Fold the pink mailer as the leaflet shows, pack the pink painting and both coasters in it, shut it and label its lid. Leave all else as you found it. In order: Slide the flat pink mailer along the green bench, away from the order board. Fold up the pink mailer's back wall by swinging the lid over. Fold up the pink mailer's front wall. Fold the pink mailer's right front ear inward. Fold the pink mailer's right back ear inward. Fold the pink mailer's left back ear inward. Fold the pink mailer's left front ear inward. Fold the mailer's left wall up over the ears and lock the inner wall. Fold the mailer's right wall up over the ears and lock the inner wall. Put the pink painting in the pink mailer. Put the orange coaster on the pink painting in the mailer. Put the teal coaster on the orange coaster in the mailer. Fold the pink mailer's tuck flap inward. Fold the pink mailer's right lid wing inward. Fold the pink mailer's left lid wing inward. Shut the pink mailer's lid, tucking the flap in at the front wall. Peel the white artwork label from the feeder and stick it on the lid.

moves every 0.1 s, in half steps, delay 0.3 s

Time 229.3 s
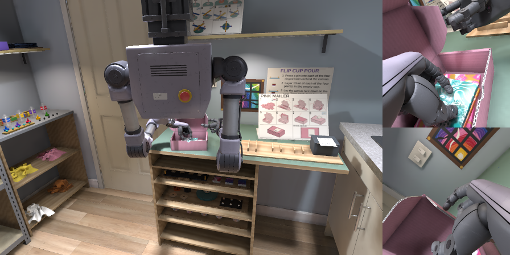C522 R517625580415505553553503585035t515515624i524587624m505543574r489540566l473537559e533620455 L487649577528595489420517442009t515470625i522437625m505456574r489459566l473463559e433622495

R553498490i499494501
R551498478
R533500481 Lt499504501
hold
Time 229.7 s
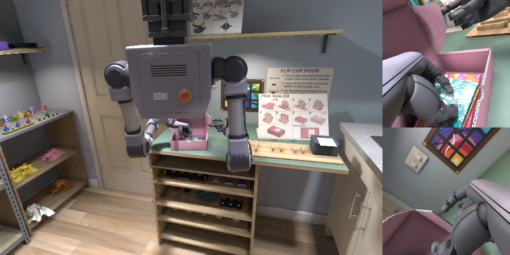C522 R527625581415505553553503585033t515515624i524582625m505543574r489540566l473537559e542620456 L487649577528595489421517442008t516469624i522437625m505456574r489459566l473463559e433622495

hold
hold
R492500493501492489500i500498500 L504488497t498509502i500497501
R484498487504486480500t500503501i499495500 L504462497t498514502i501494501
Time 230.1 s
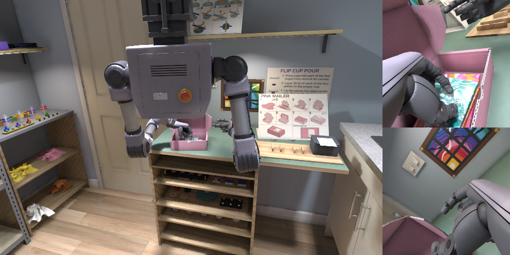C522 R532625578415505553553503585031t515515624i523579626m505543574r489540566l473537559e549619453 L488649577529595489421517442007t516469624i522437625m505456574r489459566l473463559e433622495

R481496485504482475500t500507501i499492500 L502432496501502498500t499510500
R478498486504482477500t500510500i499490500 L489420492499502497500t500501499
R477498488505482478500t500511500i499492500 L466432475494502490500i500499499
R476498489506482476500t500504500i499494500 L443454455491504484500t501497500
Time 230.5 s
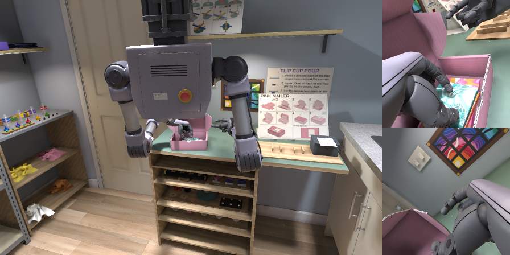C522 R530625576413512547547496588028t515516624i523575626m505543574r489540566l473537559e551619453 L488644576529595489421517442019t514479625i522432626m505456574r489459566l473463559e433622495

R473500490506482476500t501504500i500496500 L425466441490504481500
R475500491506482476500t501502499i500496499 L420470438488504480500t500499500
R475500491506482476500t501509498i499491498m500500498r500500498l500500499 L420472438486504479500
R474500493506482476500t499500500i500499500m500500501r500499500l500500501 L421472441486502479500
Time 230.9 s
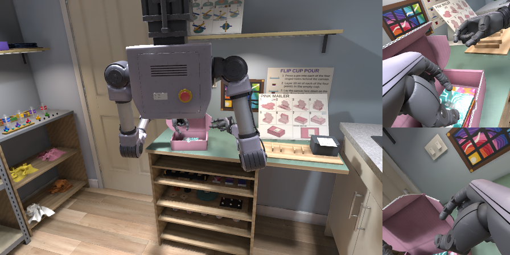C522 R525625573411526536534486593013t515526625i522565626m505543574r489540566l473537559e556618453 L480631569536592485421521443019t515478625i522431625m505456574r489459566l473463560e424622496

R475502496506482476500t500503499i500497499m500501500r500500499l500501500 L424476452483498481500
R474502497506480476500t500498501i501504501m500500501r500500501l500500501 L426482464480492482500
R474502497508482477500 L430488482477484483500
R474502497508482477500 L435492499476478485500
